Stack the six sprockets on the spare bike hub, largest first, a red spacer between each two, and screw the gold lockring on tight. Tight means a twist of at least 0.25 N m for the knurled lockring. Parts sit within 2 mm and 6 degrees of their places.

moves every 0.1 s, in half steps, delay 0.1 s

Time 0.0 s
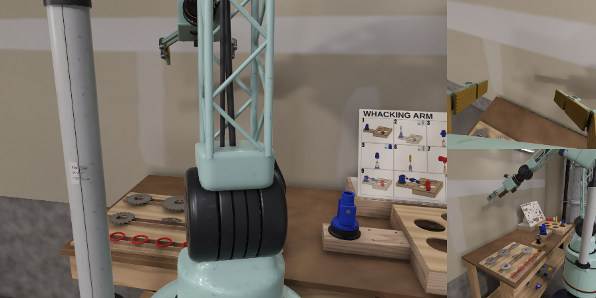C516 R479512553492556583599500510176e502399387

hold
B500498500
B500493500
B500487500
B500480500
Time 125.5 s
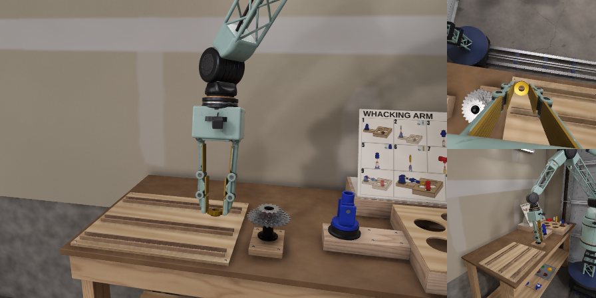C516 R496596457496598479402500519041e559426423

hold
R500492500
R502486501
R507480503502492501500
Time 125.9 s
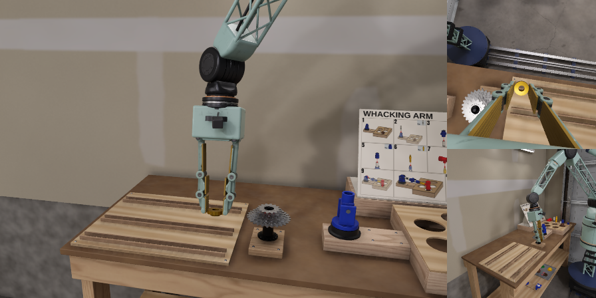C516 R496594457496598479402500519041e560425422

R517480507503484499500
R532484513505476498500
R543490517507472499500
R553496519509470499500
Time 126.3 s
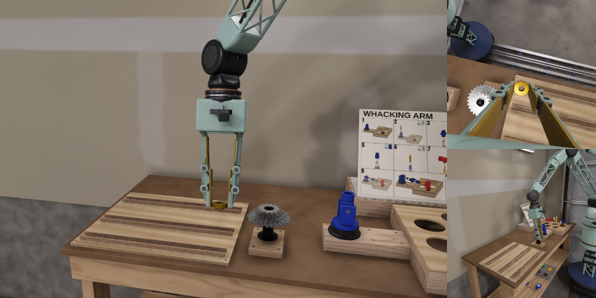C516 R501591459499598481400500505041e564421421

R558498521509468499500
R559498524509468499500
R562498523510468497500
R560498522510468497500
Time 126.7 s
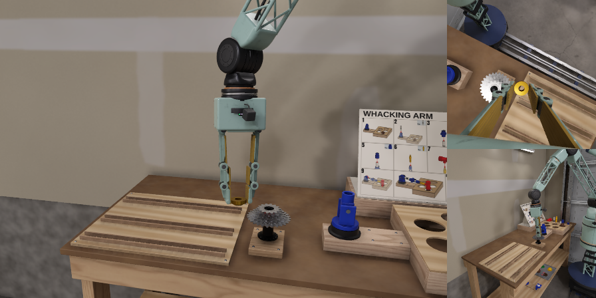C516 R513590464501599487402498481041e570417421

R556500520509468499500
R553502519508468501500
R547504517508468501500
R538510513508468501500
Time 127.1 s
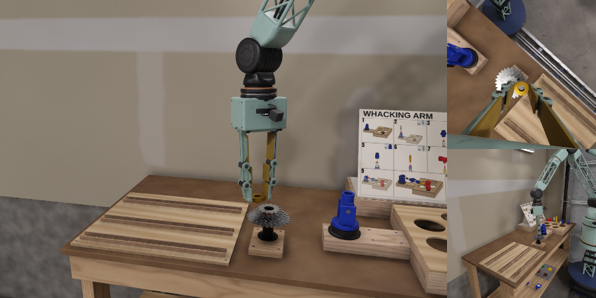C516 R526590468501600494409499458041e576413421

R529518509508470501500
R519520506508474501500
R509520504506480502500
R504516500
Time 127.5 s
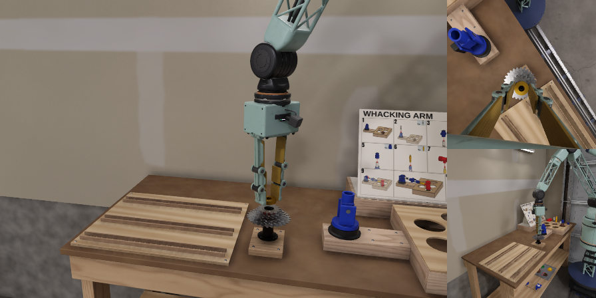C516 R531594470500600499421500439041e577413422

R500512500
R500508500
R500506500
R500504500
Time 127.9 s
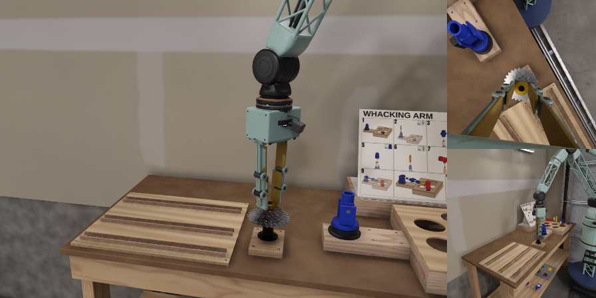C516 R531597470500600500422500437041e576414423

R500504500
hold
hold
R500500500500524500500
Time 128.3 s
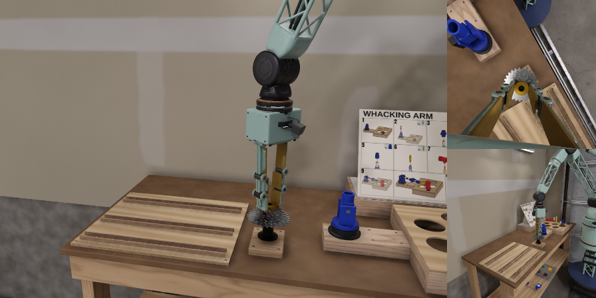C516 R531598470500600500422500437041e576414423

R500500500500550500500
R500500500500568500500
R498500499500576500500
R498500499501578498500
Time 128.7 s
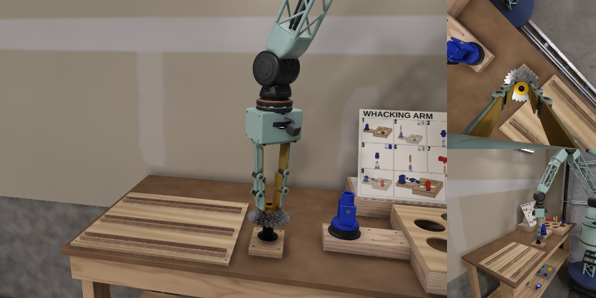C516 R531598470500600500404500473041e576414423

R500500500500580500500
R500500500500582500500
R500500500498580499500
R500500500498580499500
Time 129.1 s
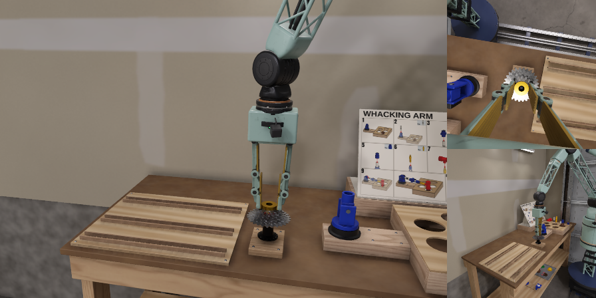C516 R531598470500600500406500534041e576414423

R500500500500580500500
R500500500501580498500
R500500500498580499500
R500500500497580501500
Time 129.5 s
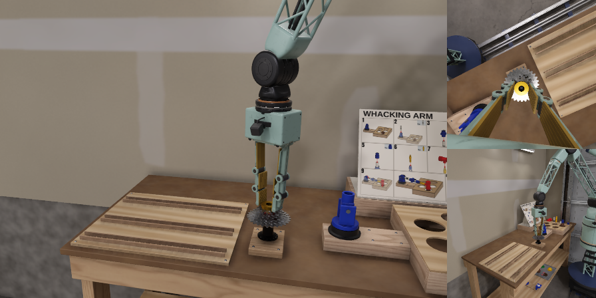C516 R531598470501600501442500582041e576414423

R500500500499582502500
R500500500501582498500
R500500500499580497500
R501500498500580500500
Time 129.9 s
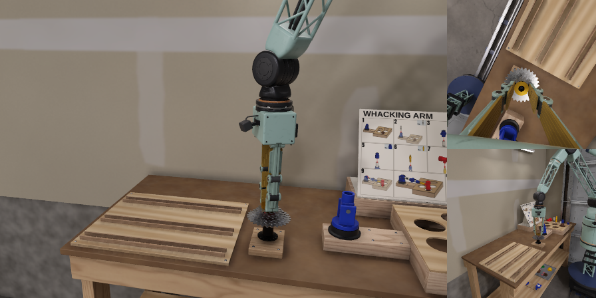C516 R531598471501600500501500600041e575415423

R501500498499574502500
R501500498500566500512
R501500498500546500500
R501500498500520500500
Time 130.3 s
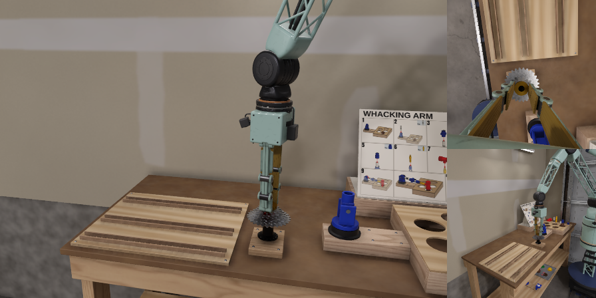C516 R531598470500600500551500586042e576414423

hold
hold
hold
hold
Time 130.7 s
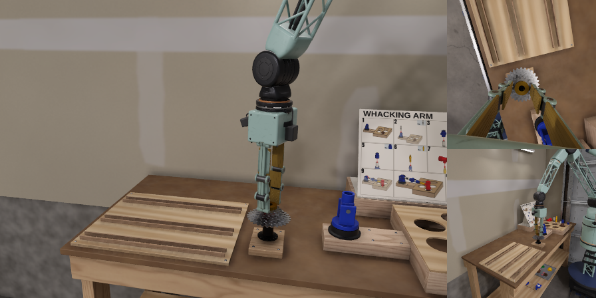C516 R531598470500600500555500583053e576414423

R500500500500482500500
R500500500500456500500
R500500500500436500500
R500500500500426500500
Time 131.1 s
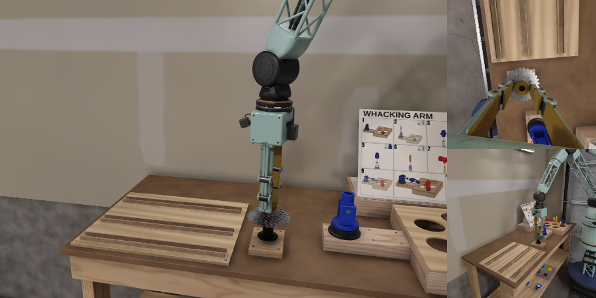C516 R531598470500600500529500596053e576414423

R500500500500422500500
R500500500500422500500
R500500500500422500500
R500500500500422500500
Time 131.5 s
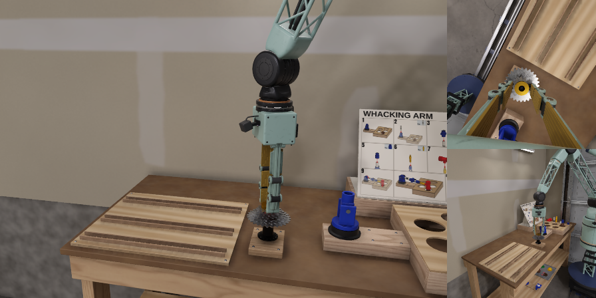C516 R531598470500600500470500595053e576414423

R500500500500420500500
R500500500500420500500
R500500500500422500500
R500498500500422500500
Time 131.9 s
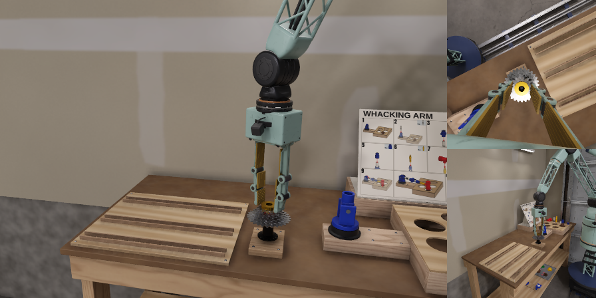C516 R531598470500600500421500561053e576414423

R500498500500422500500
R500500500500422500500
R500502500501422498500
R500500500501422498500
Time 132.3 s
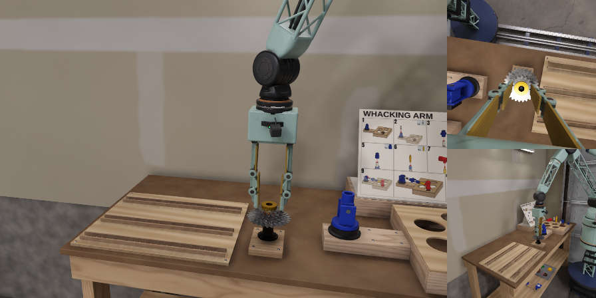C516 R531598470500600500400500505053e576414423

R500498500500422500500
R502500501500422500500
R500500500500422500500
R500500500500420500500
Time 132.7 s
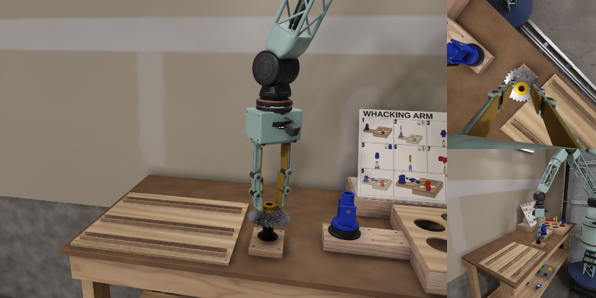C516 R531597470500600500415500447053e576414423

R500500500500422500500
R500500500500422500500
R500500500500422500500
R500500500500422500500
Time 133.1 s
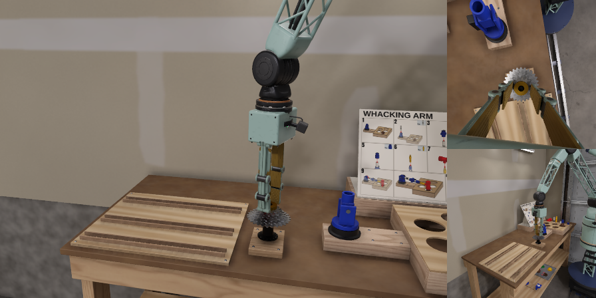C516 R531597470500600500460500408053e576414423

R500500500500422500500
R500500500500422500500
R500500500500422500500
R499500502500422500500
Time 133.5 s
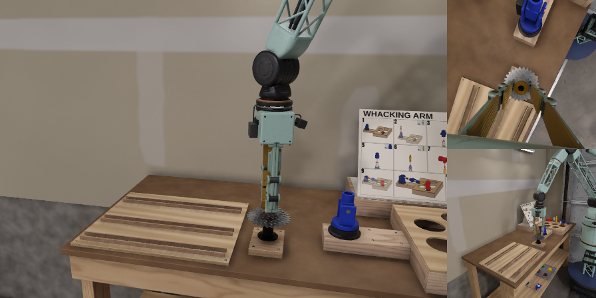C516 R531597470500600500519500402053e576414423

R500500500500422500500
R500500500500420500500
R500500500500420500500
R500500500500422500500
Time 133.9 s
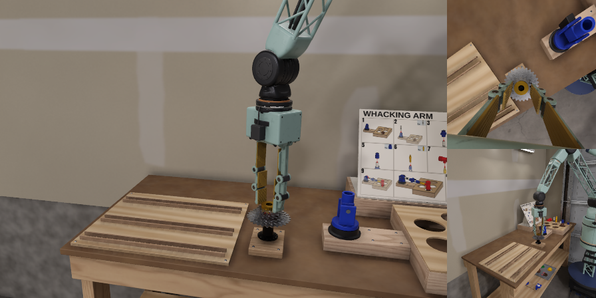C516 R531597470500600500572500431053e576414423

R500498500500422500500
R500498500500422500500
R500500500500422500500
R500500500500422500500
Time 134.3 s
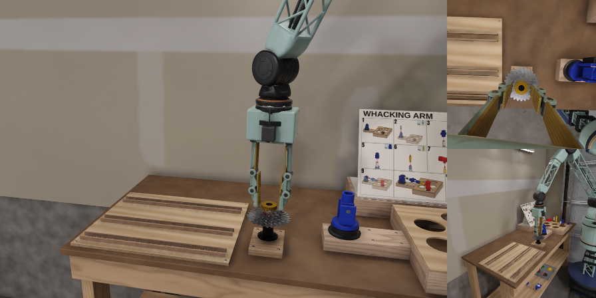C516 R531597470500600500599500484053e576414423

R500500500500422500500
R500500500500426500500
R500500500500432500500
R500500500500452500500
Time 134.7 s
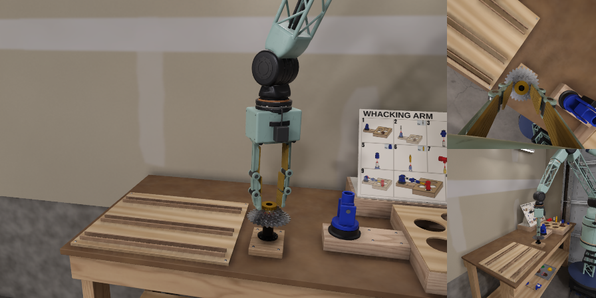C516 R531597470500600500592500540053e576414423

R500500500500480500500
hold
R500500500500502500460
R500500500500502500460
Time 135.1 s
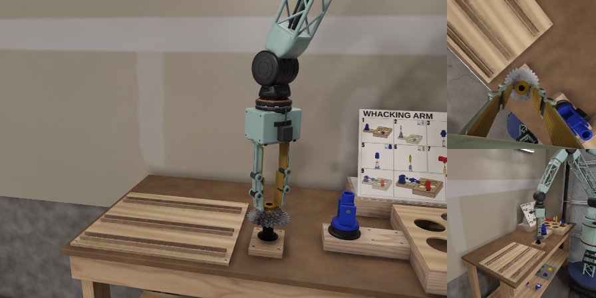C516 R531597470500600500588500548052e576414423

R500500500500500500460
R500500500500500500460
R500500500500500500490
R500500500500500500490
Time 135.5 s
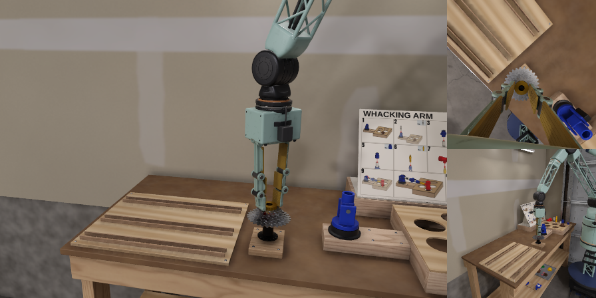C516 R531597470500600500588500548041e576414423

R500500500500500500490
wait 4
R500500500500528500500
R500500500500556500500
R500500500500570500500
R500500500500574500500
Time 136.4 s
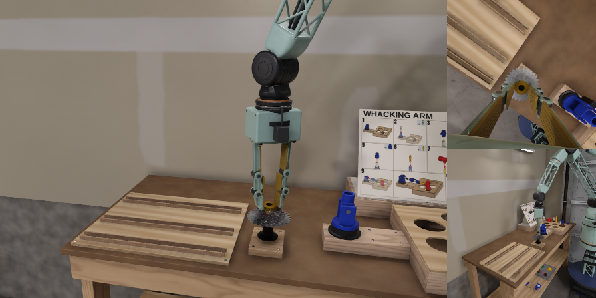C516 R531597470500600500599500515041e576414423

R500500500500578500500
R500500500500578500500
R500500500500578500500
R500500500500578500500
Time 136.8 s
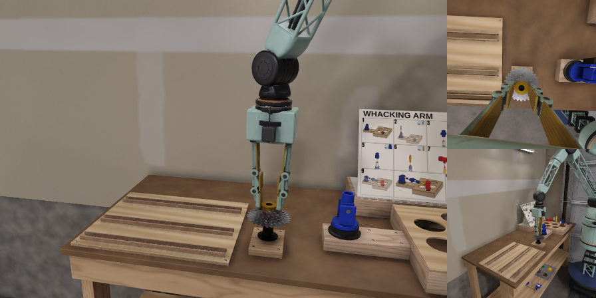C516 R531597470500600500590500456041e576414423

R500500500500580500500
R500500500500580500500
R500500500500578500500
R501500498500578500500
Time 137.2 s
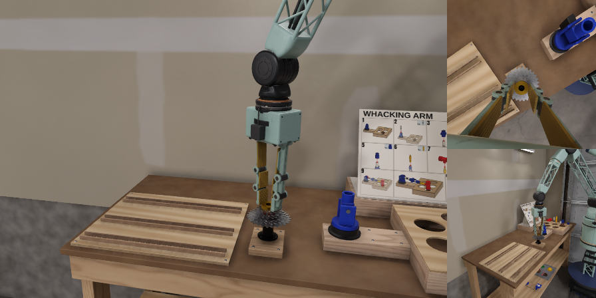C516 R531597470500600500549500413041e576414423

R501500498500578500500
R501500498500578500500
R501500498500578500500
R501500498500578500500
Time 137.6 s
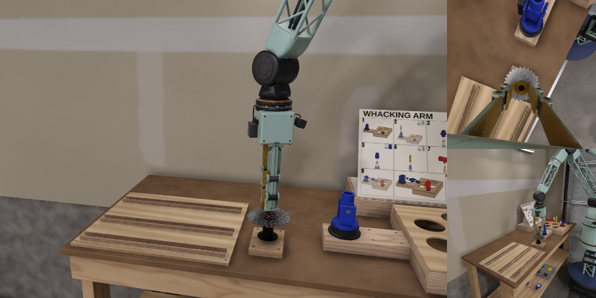C516 R531597471500600500491500400041e576414423

R501500498500580500500
R501500498500578500500
R501500498500578500500
R501500498500578500500
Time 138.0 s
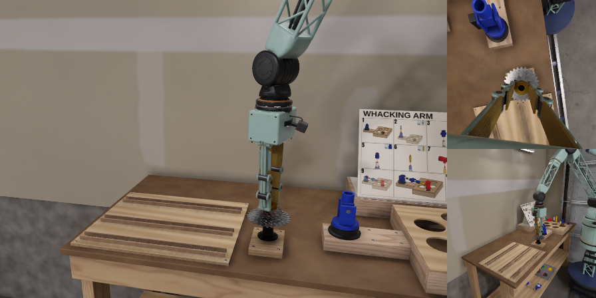C516 R531597471500600500436500423041e576414423

R501500498500578500500
R501500498500578500500
R501500498500580500500
R501500498498578499500
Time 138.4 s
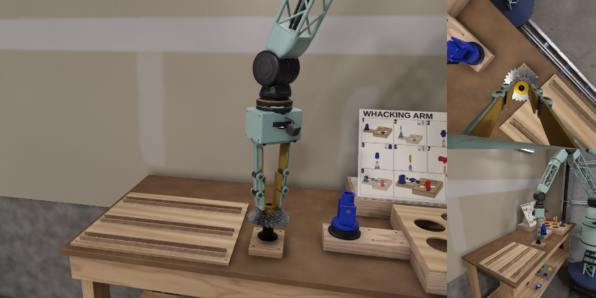C516 R531597471500600500404500474041e576414423

R501500498498578499500
R501500498500578500500
R501500498500578500500
R499500497498578499500
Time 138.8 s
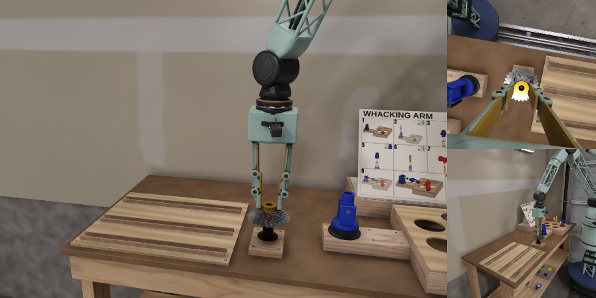C516 R531597471500600501406500533041e576414423

R499500497497578501500
R499500497500580500500
R501500498500580500500
R499500497500578500500
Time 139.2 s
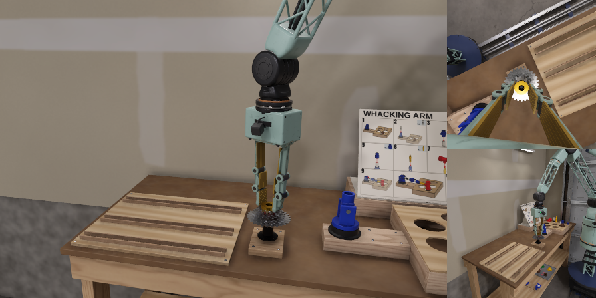C516 R531597471501600501441500581041e576414423

R499500497499578502500
R499500497499578502500
R500500500499578502500
R498500499500578500500
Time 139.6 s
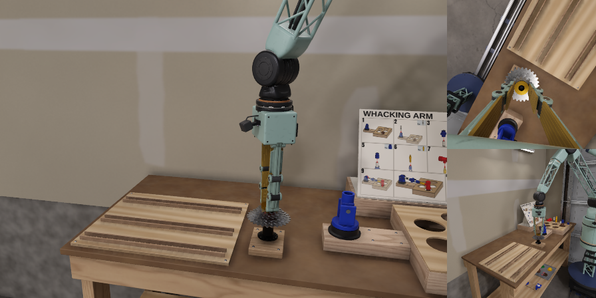C516 R531597471500600500497500600041e576414423

R498500499500578500500
R498500499500572500500
R500500500499562502512
R498500499500536500500
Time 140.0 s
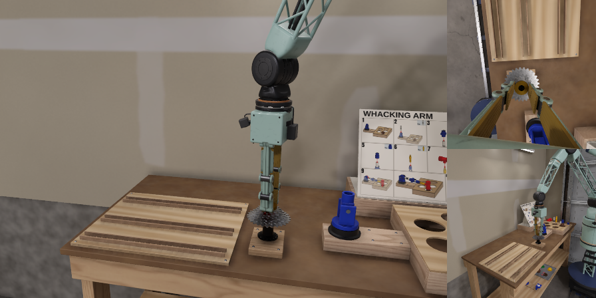C516 R531597470500600500550500587041e576414423

R500500500500512500500
R500500500
hold
hold
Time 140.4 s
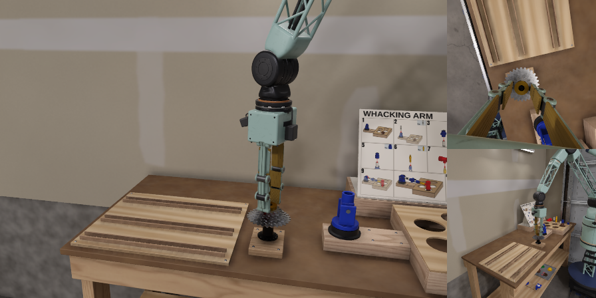C516 R531597470500600500554500584053e576414423

R500500500500494500500
R500500500500472500500
R500500500500448500500
R500500500500432500500
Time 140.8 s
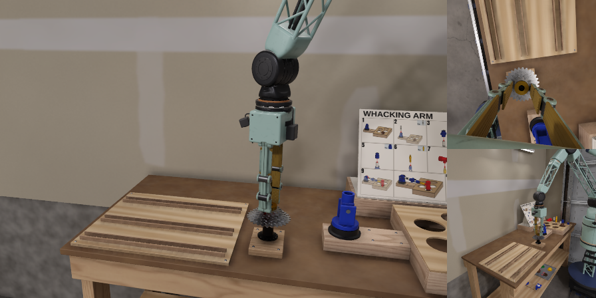C516 R531597470500600500536500593053e576414423

R500500500500424500500
R500500500500422500500
R500500500500420500500
R500500500500420500500
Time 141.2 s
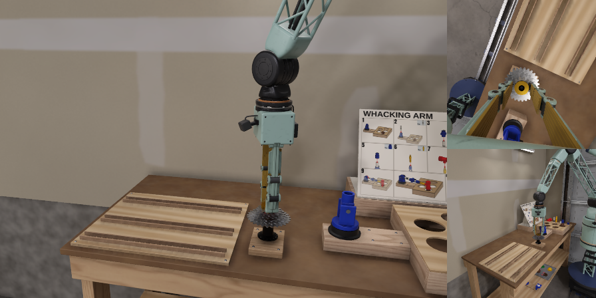C516 R531597470500600500477500597053e576414423

R500500500500422500500
R500500500500422500500
R500500500500422500500
R500500500500422500500
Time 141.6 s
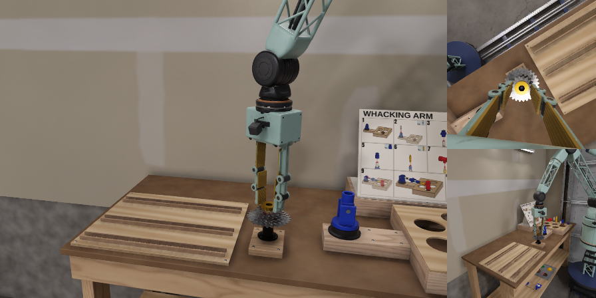C516 R531597470500600500426500567053e576414423

R500500500500422500500
R500500500500422500500
R500500500500422500500
R500500500500422500500
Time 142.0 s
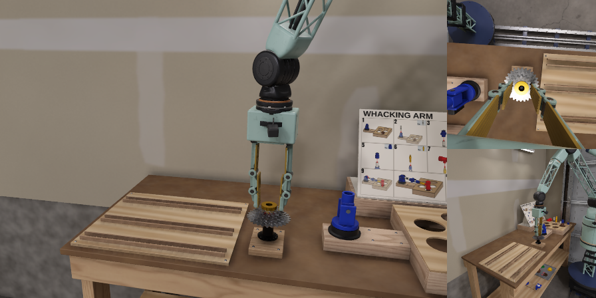C516 R531597470500600500401500513053e576414423

R500500500500422500500
R500500500500422500500
R500500500500422500500
R500500500500422500500
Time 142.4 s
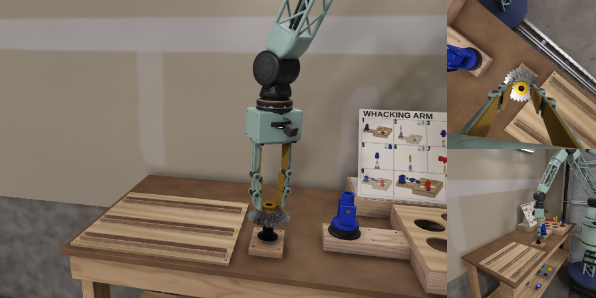C516 R531597470500600500411500454053e576414423

R500500500500422500500
R500500500501420498500
R500500500501420498500
R500500500500422500500
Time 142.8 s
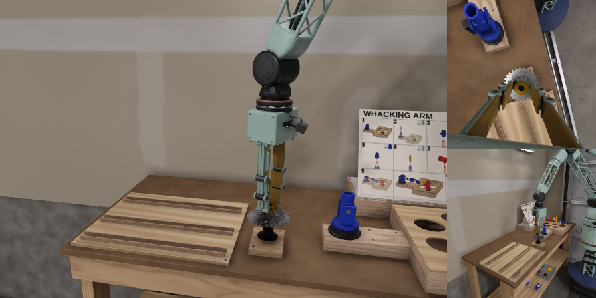C516 R531597470500600500453500412053e576414423

R500500500500422500500
R500500500500422500500
R500500500500422500500
R500500500500422500500
